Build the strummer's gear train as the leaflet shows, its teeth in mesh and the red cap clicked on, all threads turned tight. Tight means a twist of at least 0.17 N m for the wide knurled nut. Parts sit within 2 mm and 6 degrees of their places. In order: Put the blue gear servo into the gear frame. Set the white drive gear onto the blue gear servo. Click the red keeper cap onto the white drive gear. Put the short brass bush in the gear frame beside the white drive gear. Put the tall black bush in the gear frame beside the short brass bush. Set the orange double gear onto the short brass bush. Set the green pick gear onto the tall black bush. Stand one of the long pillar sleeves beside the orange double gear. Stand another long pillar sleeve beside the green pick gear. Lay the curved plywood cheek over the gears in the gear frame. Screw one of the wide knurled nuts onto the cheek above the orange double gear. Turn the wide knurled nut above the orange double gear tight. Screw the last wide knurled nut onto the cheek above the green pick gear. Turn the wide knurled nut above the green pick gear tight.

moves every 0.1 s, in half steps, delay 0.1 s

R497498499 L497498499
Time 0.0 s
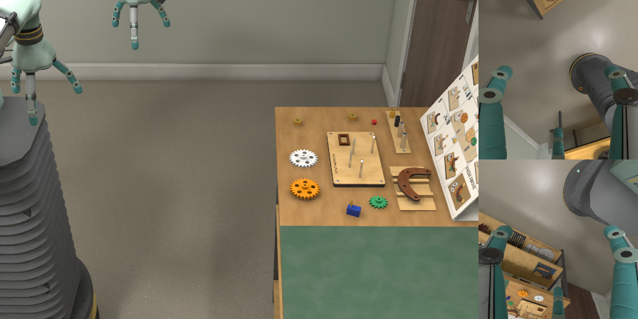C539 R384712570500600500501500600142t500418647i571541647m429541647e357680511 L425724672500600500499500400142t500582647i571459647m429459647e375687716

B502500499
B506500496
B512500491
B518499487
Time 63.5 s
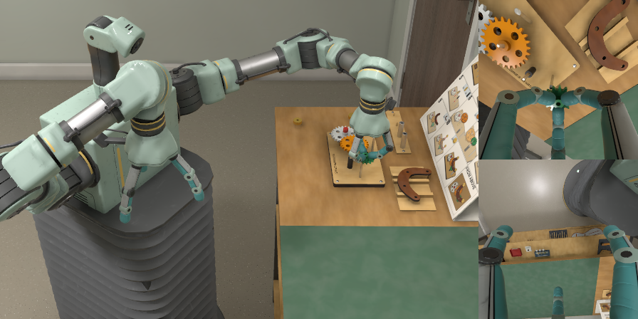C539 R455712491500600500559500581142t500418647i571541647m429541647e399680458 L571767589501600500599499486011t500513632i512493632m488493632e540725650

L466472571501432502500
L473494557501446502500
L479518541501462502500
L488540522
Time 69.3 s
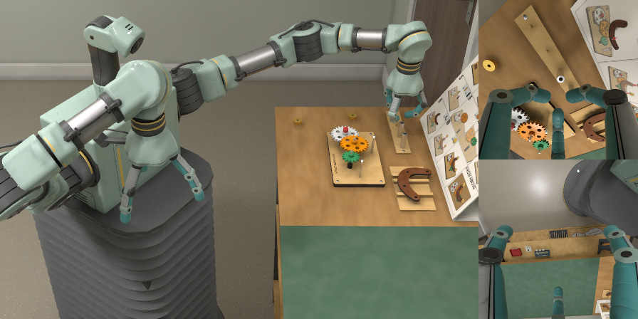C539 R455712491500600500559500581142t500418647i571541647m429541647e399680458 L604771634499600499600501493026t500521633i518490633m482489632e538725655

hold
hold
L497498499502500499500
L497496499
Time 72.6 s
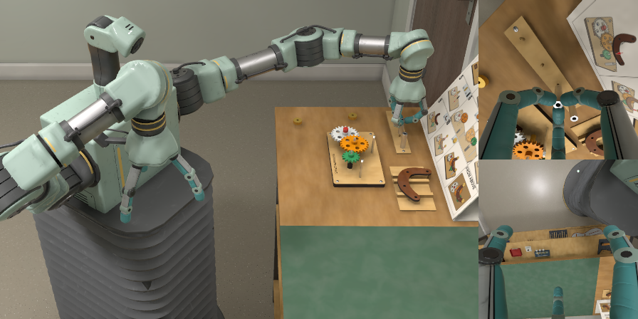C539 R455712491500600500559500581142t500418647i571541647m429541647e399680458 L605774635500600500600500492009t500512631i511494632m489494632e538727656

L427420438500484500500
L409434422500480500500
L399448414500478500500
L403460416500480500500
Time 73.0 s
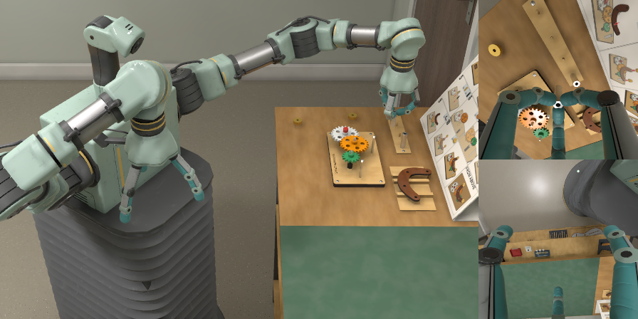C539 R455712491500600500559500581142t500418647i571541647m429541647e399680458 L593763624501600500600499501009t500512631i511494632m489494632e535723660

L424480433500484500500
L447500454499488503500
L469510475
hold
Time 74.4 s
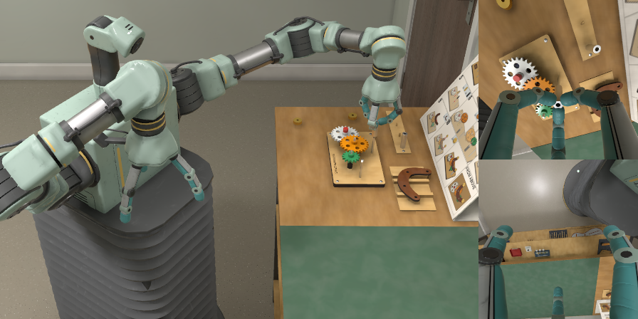C539 R455712491500600500559500581142t500418647i571541647m429541647e399680458 L583765615499600499600501509009t500512631i511494632m489494632e534726662

hold
L497500502t500496498i493504496m508503495
L498500504
L497500502
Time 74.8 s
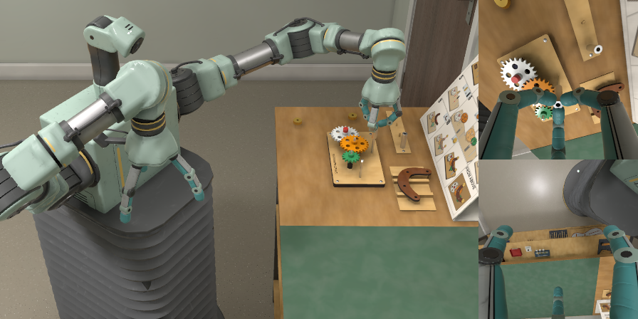C539 R455712491500600500559500581142t500418647i571541647m429541647e399680458 L583765615499600499600501509009t500512632i511495632m489494632e534726662

L497502499
hold
hold
hold
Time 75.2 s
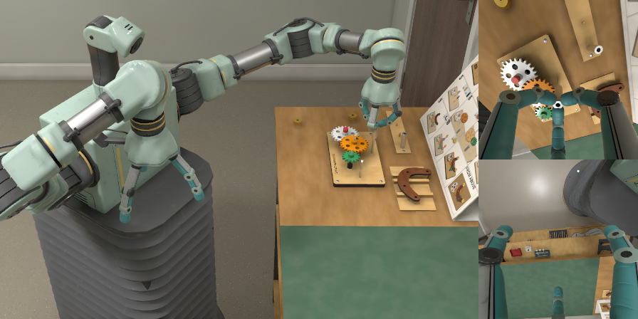C539 R455712491500600500559500581142t500418647i571541647m429541647e399680458 L583766615499600499600501509009t500512631i511495632m489494631e534726662

hold
L497496499
L497490499
L497484499
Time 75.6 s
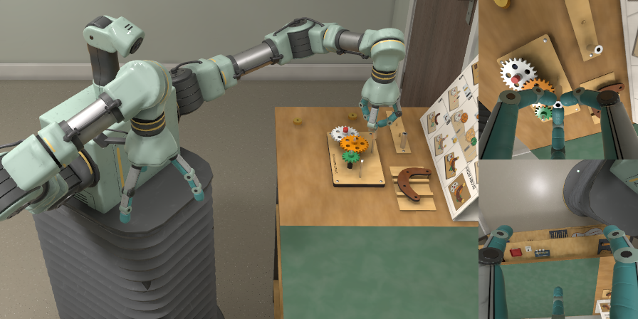C539 R455712491500600500559500581142t500418647i571541647m429541647e399680458 L583765615499600499600501509009t500512632i511495632m489493631e534726662

L496478498
hold
hold
hold
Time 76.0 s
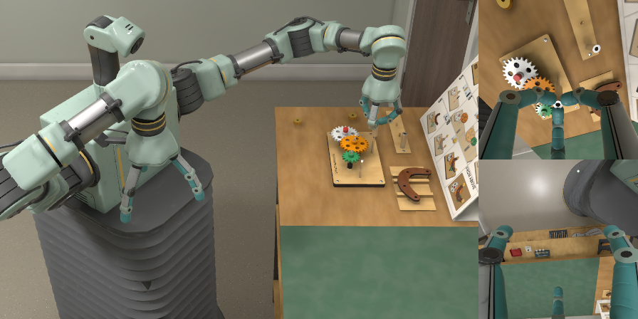C539 R455712491500600500559500581142t500418647i571541647m429541647e399680458 L583763615499600499600501509009t500512632i511495632m489493631e534725662

Li492503494m507504495
hold
hold
L498496501501500502500
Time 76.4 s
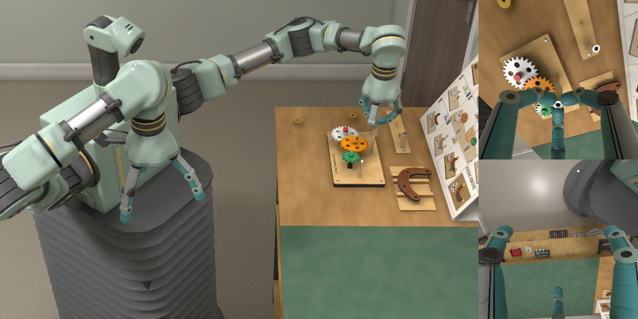C539 R455712491500600500559500581142t500418647i571541647m429541647e399680458 L583763615499600499600501509009t500512632i511495632m489493631e534725662

L499498503504500502500
hold
L498500501
L497502499
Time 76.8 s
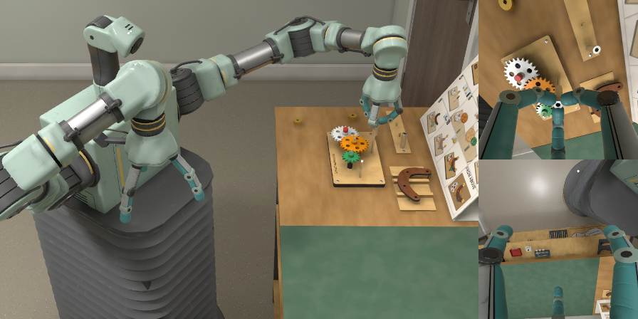C539 R455712491500600500559500581142t500418647i571541647m429541647e399680458 L583763615498600501600502509009t500512632i511495632m489493631e535724661

L497506499
L497508499
L500508500
L497506499
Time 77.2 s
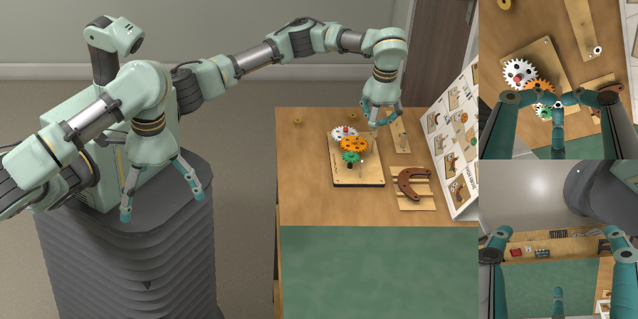C539 R455712491500600500559500581142t500418647i571541647m429541647e399680458 L583765615498600501600502509009t500512632i511495632m489493631e535725661

L496502501
hold
L494498502
L496500501i492502495m506505496
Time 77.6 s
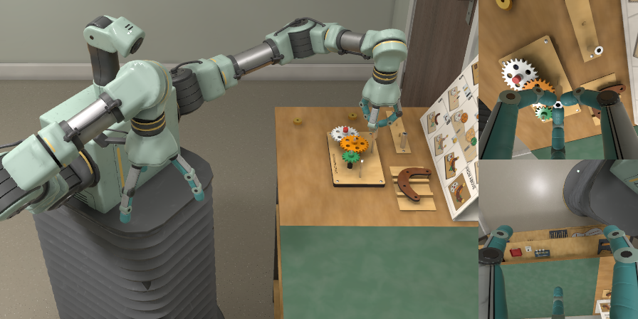C539 R455712491500600500559500581142t500418647i571541647m429541647e399680458 L583765615498600501600502509009t500512632i511495632m489493631e535725661

L497502499
hold
hold
L497498499
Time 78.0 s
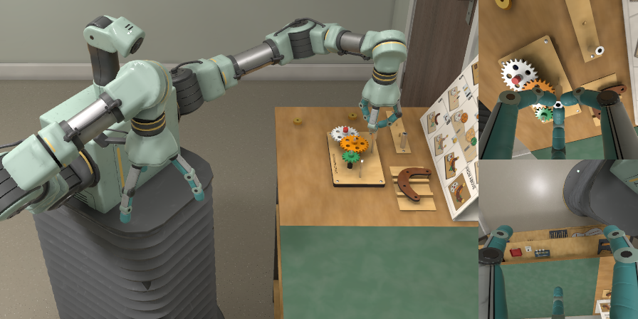C539 R455712491500600500559500581142t500418647i571541647m429541647e399680458 L583766615498600501600502509009t500512632i510494632m488494632e535726662

hold
Li493504495m508504495
hold
L497504499
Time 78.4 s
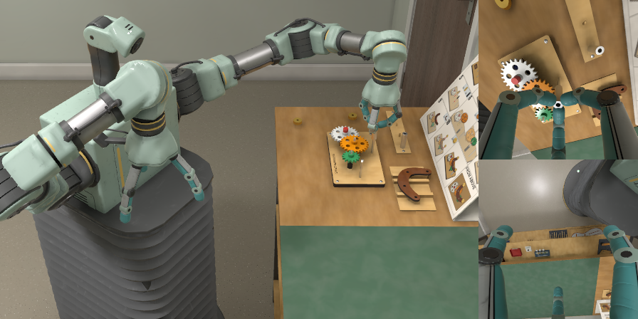C539 R455712491500600500559500581142t500418647i571541647m429541647e399680458 L583766615498600501600502509009t500512632i510494632m488494632e535726662

L497518499
L497532499
L497542499
L497546499
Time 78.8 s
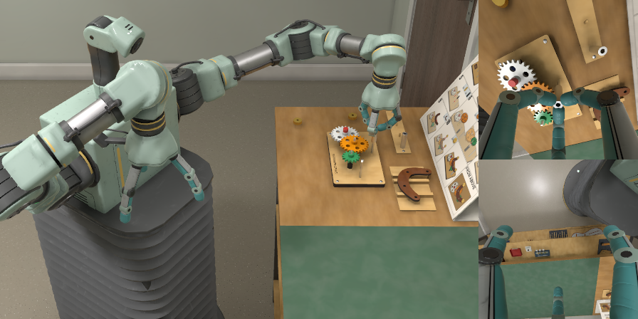C539 R455712491500600500559500581142t500418647i571541647m429541647e399680458 L583771615498600501600502509009t500512632i510494632m489494632e534728662

L497544499
L496538501
L496528501
L497516499t500498499i496502498m504502498
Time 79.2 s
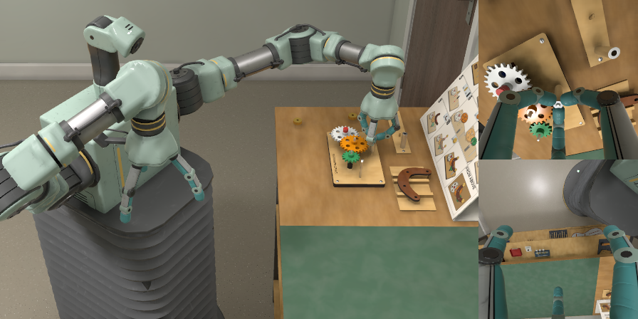C539 R455712491500600500559500581142t500418647i571541647m429541647e399680458 L583778615498600501600502509009t500512632i510494632m489494632e534731663

Lt500500501i499500500m501500500
L497500499t500502500i501499500m499499500
Lt500503500i502499500m498499500
Lt500504499i503498499m497498499
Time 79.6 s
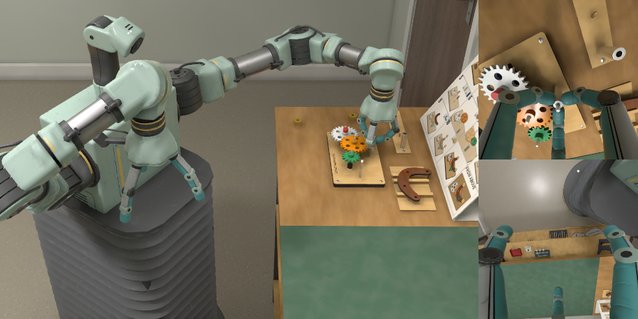C539 R455712491500600500559500581142t500418647i571541647m429541647e399680458 L583779615498600501600502509012t500514632i512493632m487493632e534732663

Li503498500m497498500
Lt500502500i503498500
Lt500502501
hold
Li501499500
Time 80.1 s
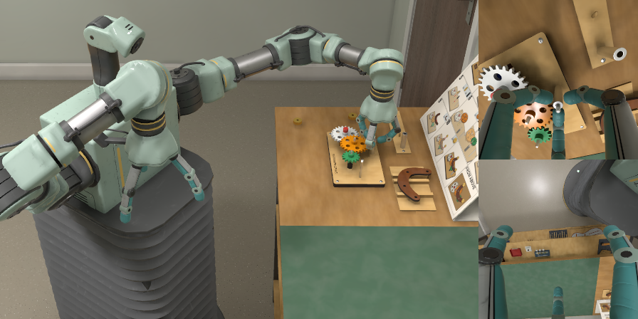C539 R455712491500600500559500581142t500418647i571541647m429541647e399680458 L583779615498600501600502509021t500519633i516491632m484491632e534732663

Lm499499500
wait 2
L497476499
L500454500t500502500i502499501m498499501
L512430504500498500500
L529422512500494500500
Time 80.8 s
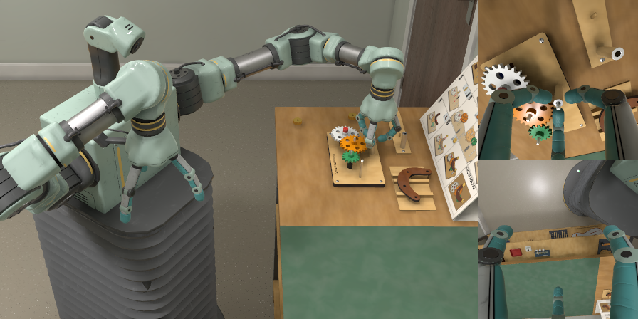C539 R455712491500600500559500581142t500418647i571541647m429541647e399680458 L583775615498600501600502509024t500520633i517490633m483490632e534730663

L562442521499486498500
L591472531499478496500
L604504536499474496500
L598520535499476496500
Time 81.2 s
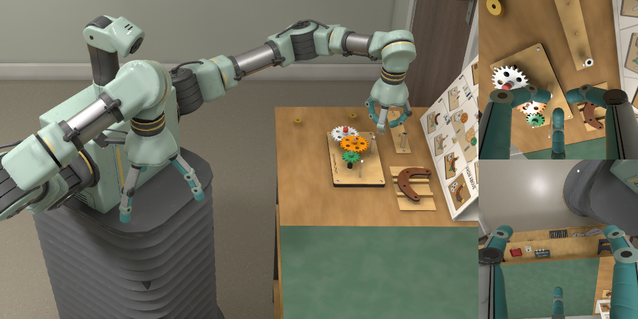C539 R455712491500600500559500581142t500418647i571541647m429541647e399680458 L593767619498600500599502517025t500521633i518490633m482490633e538725656

L571532527501482497500
L543536517
L517528508
hold
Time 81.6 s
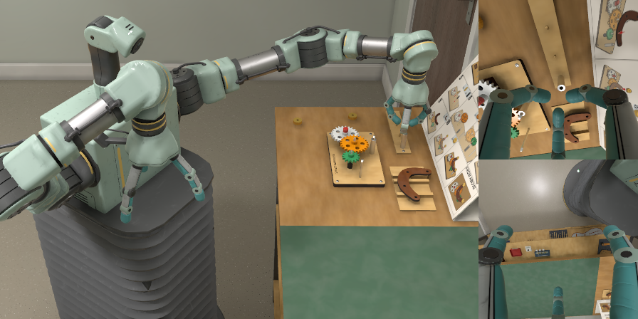C539 R455712491500600500559500581142t500418647i571541647m429541647e399680458 L605773623499600500596501526025t500521633i518490633m482490633e541727649

hold
hold
hold
L497508499
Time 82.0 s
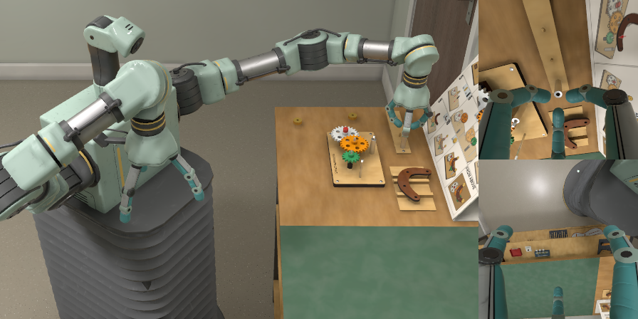C539 R455712491500600500559500581142t500418647i571541647m429541647e399680458 L605774623500600500596500527025t500521633i518490633m482490633e541727649

L496520501t500495500i496502500m504502500
L496530501t500494500i495503500m505503500
L497530499
L497520499t500496500i495503500m505503500
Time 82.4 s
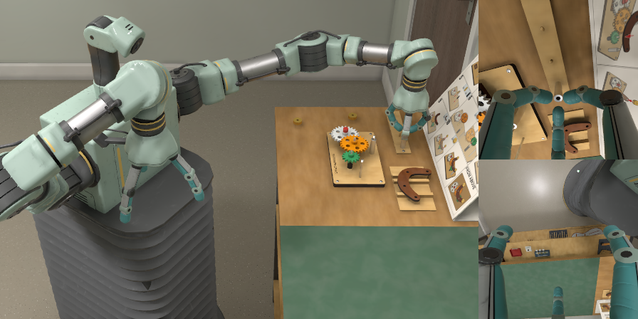C539 R455712491500600500559500581142t500418647i571541647m429541647e399680458 L605778623500600500596500526016t500515633i514492633m486492633e541730650

Lt500496500i495503500m505503500
Lt500496500i495503500m505503500
Lt500500499i498501498m502501498
Lt500498497i495503495m505503495
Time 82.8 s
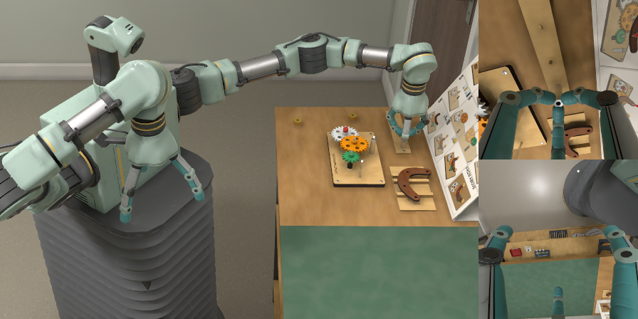C539 R455712491500600500559500581142t500418647i571541647m429541647e399680458 L605779623500600500596500527010t500513633i511493634m489494634e541730650

Lt500495496i492505493m508504493
Lm508504494
Lt500495497
Lm507504495
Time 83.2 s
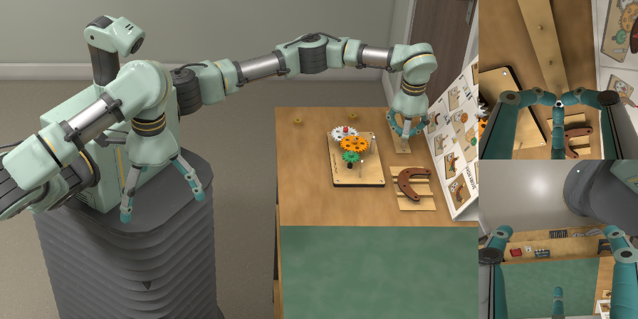C539 R455712491500600500559500581142t500418647i571541647m429541647e399680458 L605780623500600500596500527009t500513632i510494632m489494632e541730650

hold
L497486499
L497464499
L490442492500496500500
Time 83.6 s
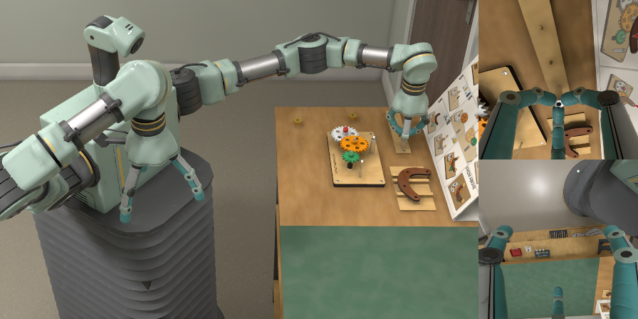C539 R455712491500600500559500581142t500418647i571541647m429541647e399680458 L605778623500600500596500527009t500513632i510494632m489494632e541730650

L478428481500490500500
L459428465500480500500
L443442447500468500500
L430458436502458499500
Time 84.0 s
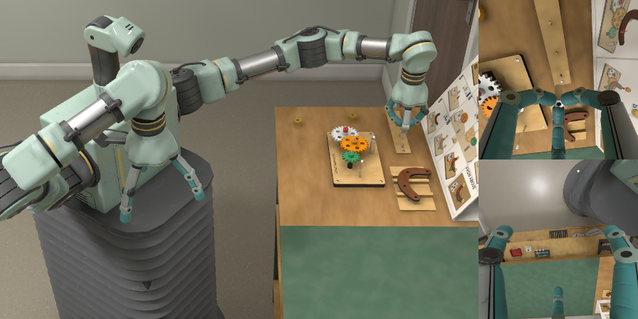C539 R455712491500600500559500581142t500418647i571541647m429541647e399680458 L601768619500600500594500535009t500513632i510494632m489494632e540725651

L422470427500452500500
L418474425500450500500
L416476422500450500500
L416476422500450500500
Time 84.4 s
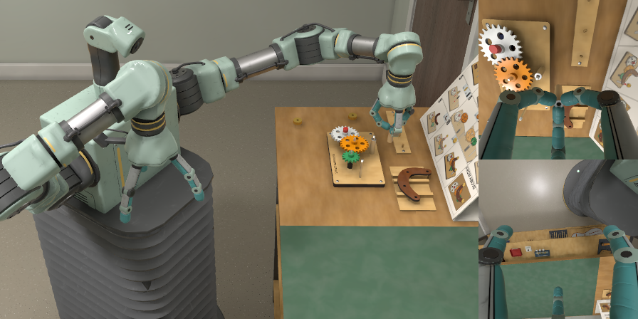C539 R455712491500600500559500581142t500418647i571541647m429541647e399680458 L589764607501600500581499558009t500513632i510494632m489494632e539725653

L416476422498452501500e506496484
L420478424498452501500e507492478
L424480430498454501500
L438490443501462502500
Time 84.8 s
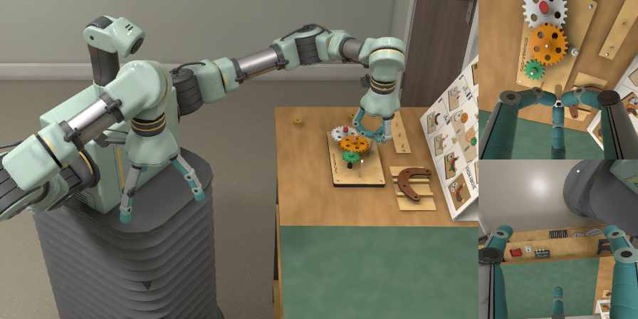C539 R455712491500600500559500581142t500418647i571541647m429541647e399680458 L577761595501600500564499577009t500513632i510494632m489494632e540725651

L456506460501474502500
L474514476
L486514490498494501500
hold
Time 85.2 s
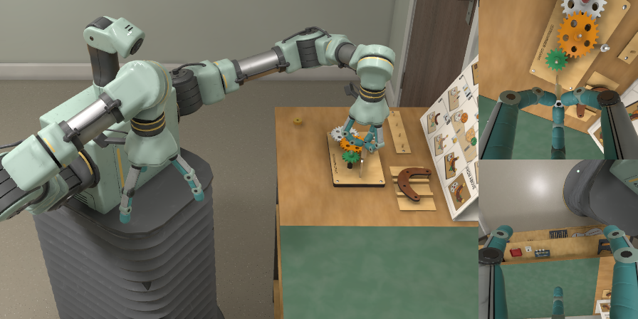C539 R455712491500600500559500581142t500418647i571541647m429541647e399680459 L572763590500600501554499584009t500513632i510494632m489494632e541726649

L496500501
Li493504495m506505495
hold
hold
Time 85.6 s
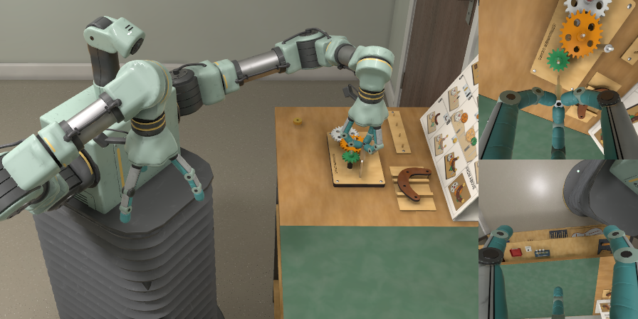C539 R455712491500600500559500581142t500418647i571541647m429541647e399680459 L571763590500600500554500584009t500513632i510494632m489495632e541726649

L499498498
L499500498
L499504498
L496508498
L496510498
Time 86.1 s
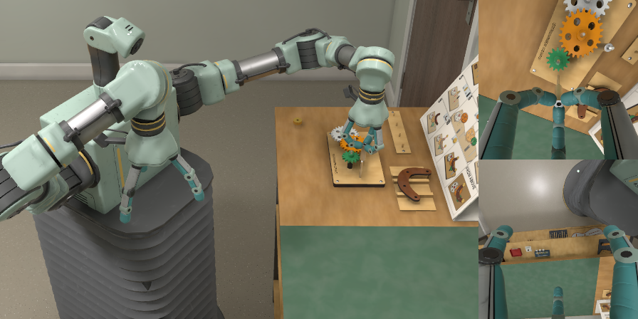C539 R455712491500600500559500581142t500418647i571541647m429541647e399680459 L572764589500600500554500584009t500513632i510494632m489495632e541727649

L496510498
L497506499
L498502501
L498500504
